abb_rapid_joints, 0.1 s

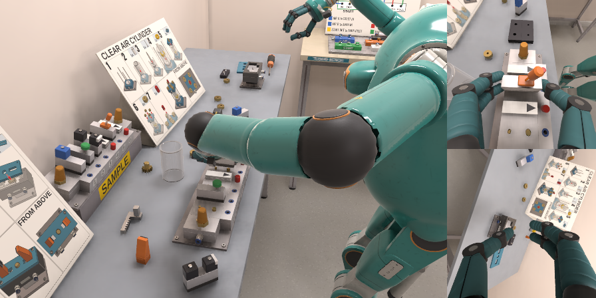R joints 17 67 25 116 92 -78 -20, 455 -355 1074, 59 48 -65, 41 51 75, 26, tips 0 -22 145, 12 21 147, -12 21 147. L joints 43 94 -50 112 -47 43 -160, 414 268 927, 19 -69 -70, -97 -25 -2, 56, tips 0 37 145, 12 -36 146, -12 -36 146. Torso joints 472. Base. Camera 60 968 1438, 38 -76 -53, -90 -45 0
T_ROB_R: MoveAbsJ [16.7,67.2,24.9,116.5,91.9,-78.0,-20.5], vmax, fine, tool0;
T_ROB_R: g_MoveTo 25.6;
T_ROB_R: Set_thumb [0.0,-21.6,145.0];
T_ROB_R: Set_index [11.5,21.2,146.8];
T_ROB_R: Set_middle [-11.5,21.0,146.7];
T_ROB_L: MoveAbsJ [43.5,94.0,-49.5,112.2,-46.8,42.9,-160.3], vmax, fine, tool0;
T_ROB_L: g_MoveTo 55.8;
T_ROB_L: Set_thumb [0.0,37.1,145.0];
T_ROB_L: Set_index [11.5,-35.8,146.4];
T_ROB_L: Set_middle [-11.5,-35.7,146.3];
Set_torso [472.0];
Set_base [0.0,0.0,0.0];

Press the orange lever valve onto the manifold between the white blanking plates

T_ROB_R: g_MoveTo 25.7;
T_ROB_R: Set_thumb [0.0,-21.4,145.0];
T_ROB_R: Set_index [11.5,21.2,146.9];
T_ROB_R: Set_middle [-11.5,20.5,146.6];
T_ROB_L: MoveAbsJ [42.9,93.8,-49.8,112.4,-47.6,42.0,-160.8], vmax, fine, tool0;
T_ROB_L: g_MoveTo 40.9;
T_ROB_L: Set_thumb [0.0,10.4,138.0];
T_ROB_L: Set_index [11.5,-14.2,141.6];
T_ROB_L: Set_middle [-11.5,-13.3,141.4];
